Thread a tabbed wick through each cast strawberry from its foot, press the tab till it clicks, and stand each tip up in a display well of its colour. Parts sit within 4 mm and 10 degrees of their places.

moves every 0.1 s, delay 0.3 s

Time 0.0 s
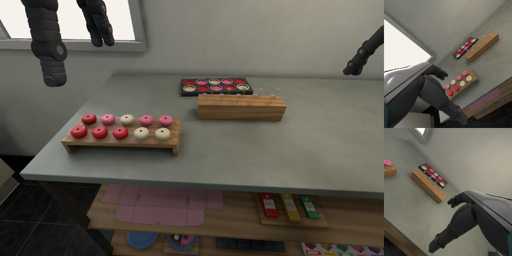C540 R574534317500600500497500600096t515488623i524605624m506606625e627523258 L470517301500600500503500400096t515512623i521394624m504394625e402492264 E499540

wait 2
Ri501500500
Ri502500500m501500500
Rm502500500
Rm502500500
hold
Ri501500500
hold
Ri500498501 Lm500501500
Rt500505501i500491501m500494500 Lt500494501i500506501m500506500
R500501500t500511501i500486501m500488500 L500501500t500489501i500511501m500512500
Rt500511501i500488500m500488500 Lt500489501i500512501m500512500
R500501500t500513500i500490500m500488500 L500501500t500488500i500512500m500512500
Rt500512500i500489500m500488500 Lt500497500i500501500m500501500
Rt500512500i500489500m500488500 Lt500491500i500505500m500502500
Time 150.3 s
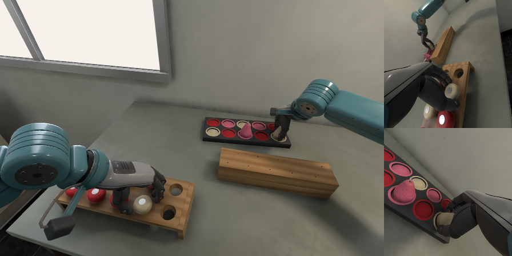C538 R575602374500600500520500598032t515521624i521569625m504569625e615557291 L472594303500600500416500445045t515484625i524424626m507423625e391566256 E484538

Rt501512498i500492498m500495498 Lt500496500i500503500m500503500
Rt500504499i500498499m500498499 L500501500t500494500i500505500m500505500
R500501499t500499500i500501500m500501500 L500502501t500494500i500505500m500505500
R500500499t500499500i500502500m500502500 L500502501t500495500i500505500m500505500
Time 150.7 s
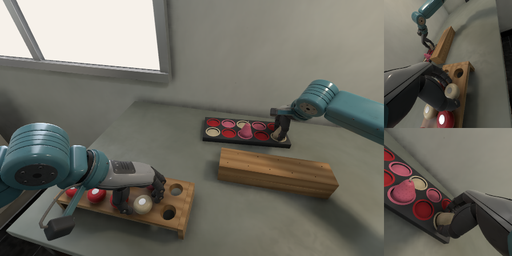C538 R575602374500600501520500598032t515521624i521568625m505569626e615557291 L472595303500600500416500445045t515484625i524424626m507423625e391566257 E484538

Rt500498500i500502500m500502500 Lt500500499i500505500m500505500
R500498500t500498500i500502500m500502500 Li500501500m500505500
R500494500t500494500i500507500m500507500 L500501500t500493499i500503499m500502499
R500482500t500490500i500512500m500512500 Lt501486498i499505499m500503499
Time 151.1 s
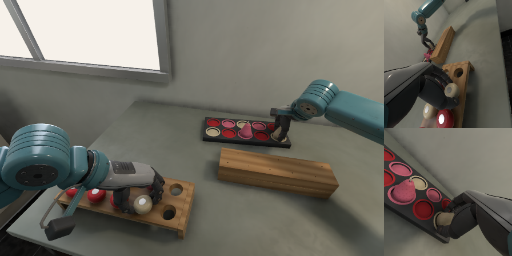C538 R575602374500600500520500598035t515520624i521570625m504571626e615557291 L472595303500600500416500445036t515480625i524428626m506428625e391567256 E484538

R500470500t500487500i500515500m500514500 L500500499t501481496i499507498m500505497
R500458501t500492500 L500494500
R499452500499500501500i500505500e497485507 L500486500i499508498m500507497
R497455499497501506500t500499500e497485506 L500472500t502484497i499509498
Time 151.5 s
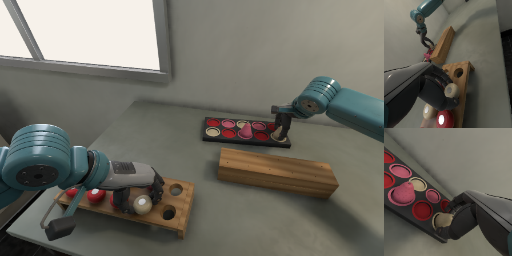C538 R575599373500600500520500598048t515515624i521577625m504578626e615556291 L472595303500600500416500445034t515480624i524430625m507430625e391567256 E484538

R494463498495502512500 L501461501
R489470497494502516500 L502452504499499497500
R484476496494502517500 L503449508499498492500
R482482495494503517500 L505453518499497487500
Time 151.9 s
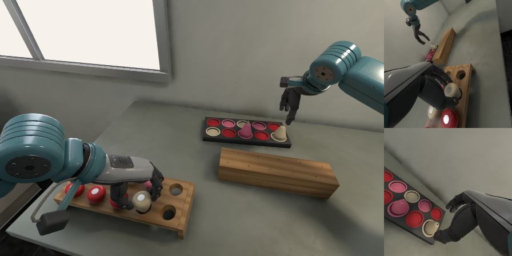C538 R574580373496600498521502598065t515507624i521587625m504587626e615550294 L472588303500600501416501445033t515478624i524429625m507430625e392563258 E484538

R481487495494503517500 L508460526499495483500
R482490495494503517500 L510469529498495482500
R483491495494502517500 L510475529498495482500
R484492496494502517500 L509479528499494482500
